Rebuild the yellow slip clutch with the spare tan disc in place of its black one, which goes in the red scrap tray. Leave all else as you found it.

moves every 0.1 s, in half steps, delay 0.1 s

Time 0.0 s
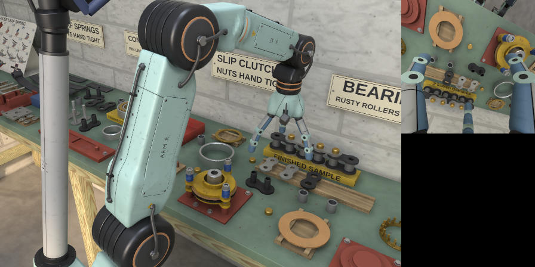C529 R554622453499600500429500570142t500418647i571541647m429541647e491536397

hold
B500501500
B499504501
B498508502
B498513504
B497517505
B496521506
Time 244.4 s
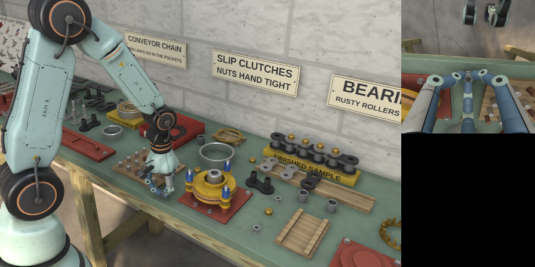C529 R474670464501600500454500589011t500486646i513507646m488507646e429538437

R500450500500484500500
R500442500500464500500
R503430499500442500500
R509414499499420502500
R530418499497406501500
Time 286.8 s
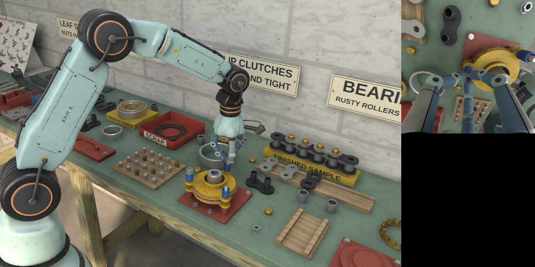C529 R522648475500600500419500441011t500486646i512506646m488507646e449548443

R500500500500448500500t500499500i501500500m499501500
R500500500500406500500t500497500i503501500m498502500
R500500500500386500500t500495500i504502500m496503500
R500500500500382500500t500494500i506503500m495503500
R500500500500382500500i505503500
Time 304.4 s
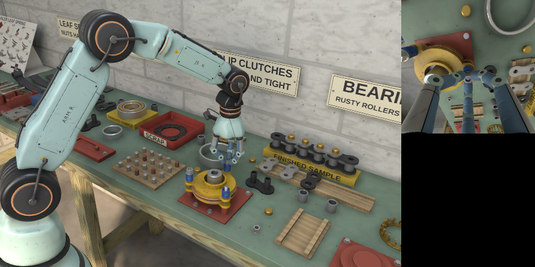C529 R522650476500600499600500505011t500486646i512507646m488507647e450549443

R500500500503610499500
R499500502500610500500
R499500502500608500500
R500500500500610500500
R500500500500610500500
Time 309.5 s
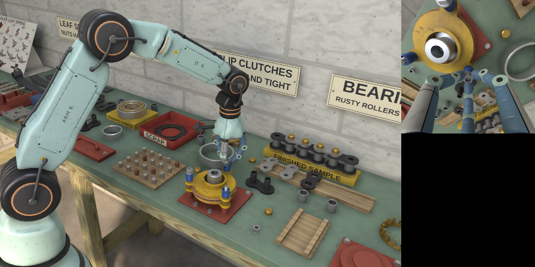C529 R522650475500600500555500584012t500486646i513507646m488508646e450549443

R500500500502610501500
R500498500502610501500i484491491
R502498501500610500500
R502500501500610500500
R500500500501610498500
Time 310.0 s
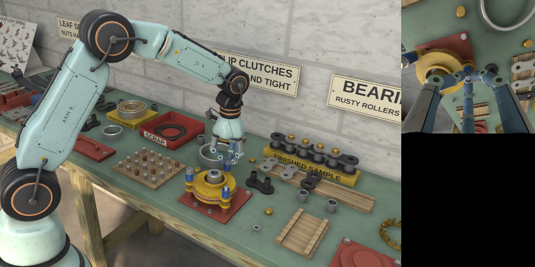C529 R522650476500600500600500494012t500486646i512507646m488507646e450549443

R500500500501610498500
R500500500502610501500
R500500500502612501500
R500500500500612500500
R500500500500612500500
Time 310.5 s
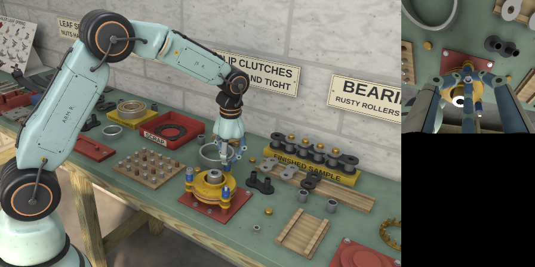C529 R522650476500600500545500411012t500486646i512508646m488507646e450549443

R500500500500610500500
R500500500500602500500
R500500500500564500500
R500498500501522498500
Rt500512495i488491493m512492493
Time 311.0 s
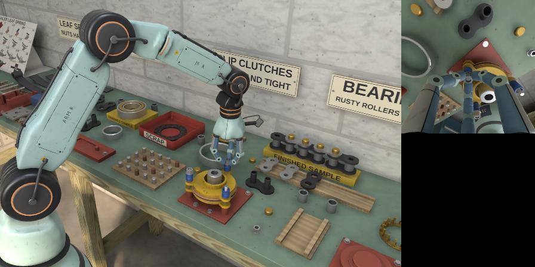C529 R522650476500600500467500405012t500486646i512508646m488508646e450549443

R500500500500500500500t500510495i490492494m510493494
Rt500507497i492494496m508495496
R500498500t500503499i497498499m503498499
Rt500499500i501501500m499500500
R500498500t500497500i502501500m498501500
R500496500t500495499i504502499m496502499
R500486500t500494499i505502499m495503499
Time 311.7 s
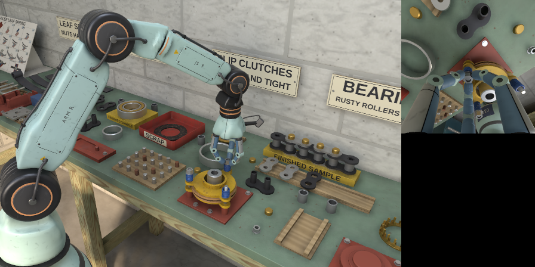C529 R522650476500600500466500406016t500484647i514509647m486509647e450549443

R501474498t500496500i504502500m496502500
R501470496500492500500
R504472489500482500500
R513480464500468500500
R523490436498454499500
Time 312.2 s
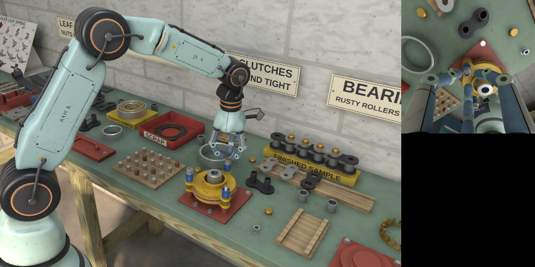C529 R522644474500600500472500404026t500479647i518511646m482511646e448547442

R531496409498440499500
R538498394499432502500
R540500389499428502500
R540504389498426499500
R537514398498424499500
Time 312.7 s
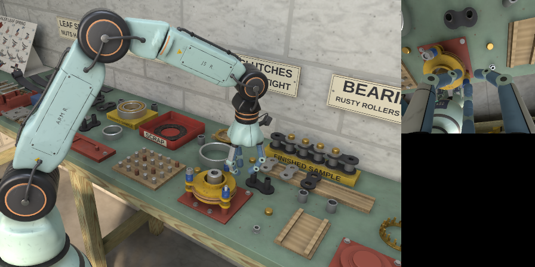C529 R531642450500600501528501404026t500479647i518511646m482511646e451547434

R533532410498420499500
R524562436498420499500
R511584466498426499500
R504578487498442499500
R501560498500462500500
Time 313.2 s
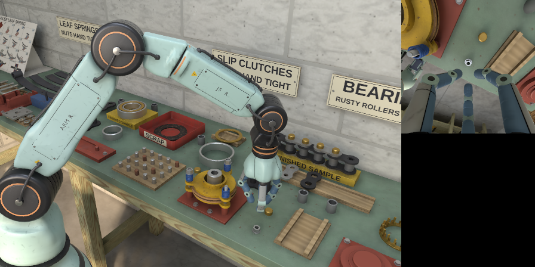C529 R538657429500600500587500452026t500479647i518511646m482511646e462553428

R499544502500480500500
R500534500
R500516500
R500506500
hold
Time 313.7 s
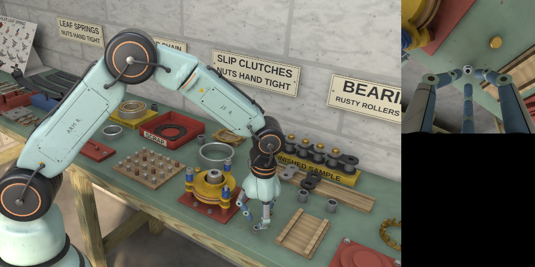C529 R539666429500600500593500463026t500479647i518511646m482511646e465555429

hold
R500514500500508500500
R497530501500514500500
R497534501500510500500
R500526500
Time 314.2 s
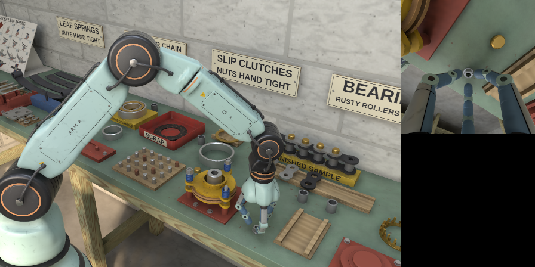C529 R538671429500600500590500457026t500479647i518511646m482511646e467557429

R500516500
hold
R500500500
hold
Rt500505500i496497500m503498500
hold
Rt500505500i496497500m504498500
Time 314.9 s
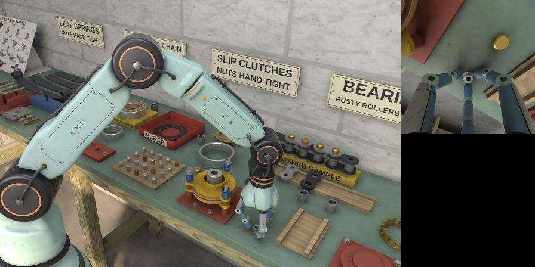C529 R538673429500600500590500457025t500480647i518511647m482511646e468558429

Rt500505500i496497500m504498500
Rt500505500i496498500m504498500
Rt500503500i495497500m504497500
Rt500503499i496498498m503498499
Rt500508496i490494494m509494495
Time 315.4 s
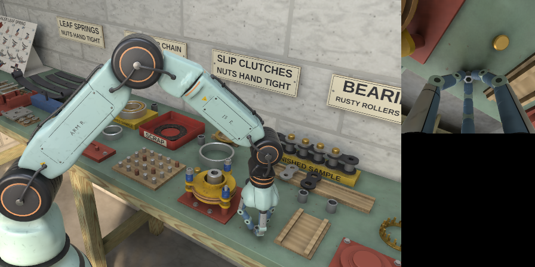C529 R538673429500600500590500457014t500486647i513508648m486508647e468558429

Rt500512493i485491490m515492491
Rt500513493i484490490m516491490
R500498500
R500484500
R500466500t500508496i489493494m510494494
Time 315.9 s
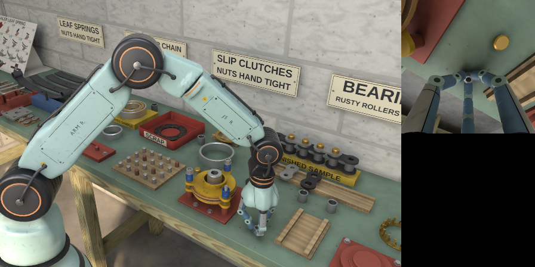C529 R538673429500600500590500457011t500487646i512507646m488508646e468558429

R500458500
R500458500500494500500
R500462500500472500500
R500466500500448500500
R500460500500422500500
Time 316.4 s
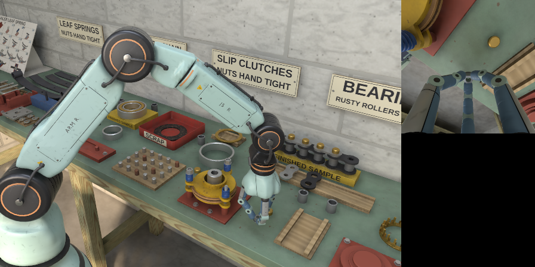C529 R538663429500600500594500465012t500487646i512507647m487507646e464554429

R500452500500402500500t500510495i488492493m512493494
R500446500497394501500t500512494i486491491m514492492
R500446500497392501500t500513493i484491490m515492491
R497452503500392500500
R492456506500390500500
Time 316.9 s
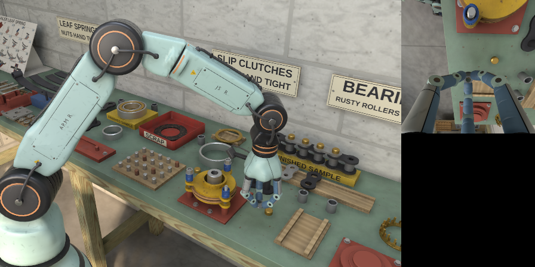C529 R538650429500600500586500551011t500487646i512507646m487507646e459550428

R484468512499392502500i485490490m515491491
R475480519499392502500
R466490527500390500500
R458496533498392499500
R458500533498394499500
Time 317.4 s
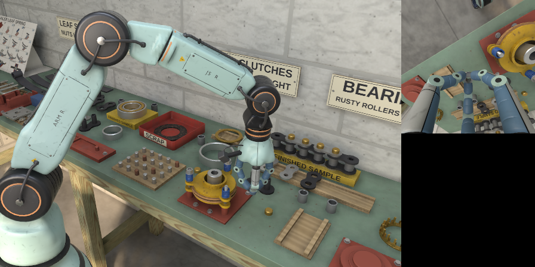C529 R533642433500600500499500600011t500487646i512507646m487507646e452546429

R458500533499392502500
R458500533499390502500
R458502533500392500500
R466508527500404500500
R477512518499418502500
